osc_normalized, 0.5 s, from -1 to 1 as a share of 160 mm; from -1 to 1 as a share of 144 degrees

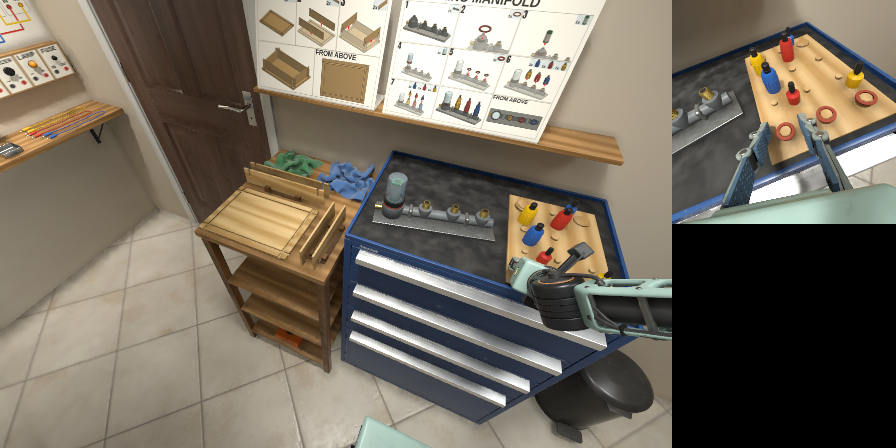R 538 -91 40, 76 -13 -63, -17 -99 0, 49. Base. Camera -6 167 607, 63 28 -72, 40 -92 0

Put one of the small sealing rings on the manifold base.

[-0.003, 0.002, -0.028, 0.001, -0.002, 0.000, 0.29, 0.000, 0.000, 0.000]
